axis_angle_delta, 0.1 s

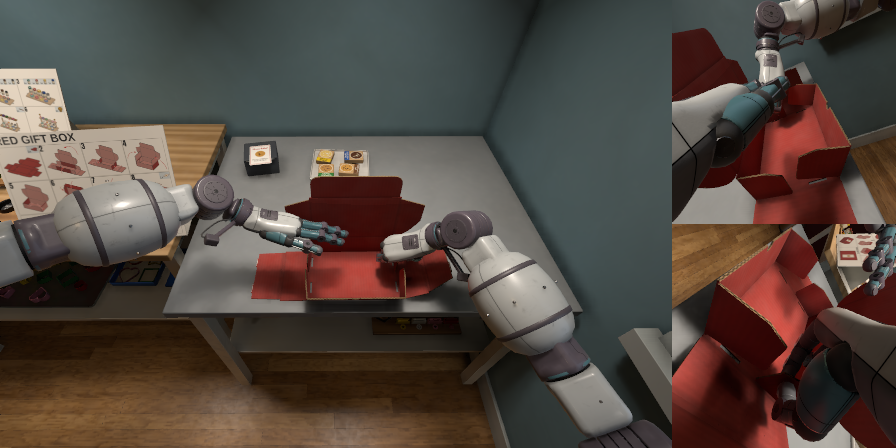R 618 -165 36, 44 -1 -90, 0 100 -1, 0, tips 25 46 132, 28 64 135, 9 56 79. L 565 97 106, -13 -27 -95, -15 96 -25, 35, tips 73 -128 92, 37 -177 120, 6 -190 126. Base. Head 0 48. Camera 104 0 747, 67 0 -74, 0 -100 0

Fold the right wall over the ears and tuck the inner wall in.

right position: -0.1 0.0 -0.7; rotation: -0.62 0.78 0.07 0.4; thumb: 0.1 1.0 -0.4; index: 0.2 -1.3 -0.8; middle: 0.0 0.0 0.0
left position: -1.6 -1.3 -4.0; rotation: -0.78 0.60 0.18 8.3; gripper: 3.5; thumb: -0.1 0.0 0.0; index: 0.0 0.0 0.0; middle: 0.0 0.0 0.0
